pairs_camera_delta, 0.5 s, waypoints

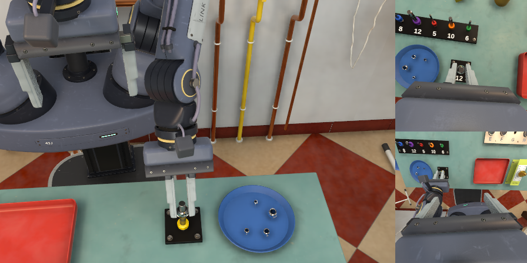R -145 -53 508, 0 68 74, -98 14 -13, 110. L -27 134 685, 6 95 30, -99 8 -8, 20. Camera 668, 0 -68 -74

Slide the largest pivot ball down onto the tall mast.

R: position x=+0 y=+0 z=+0 rotation rx=+0.0 ry=+0.0 rz=+0.0 | L: position x=+0 y=+20 z=+22 grip=-10
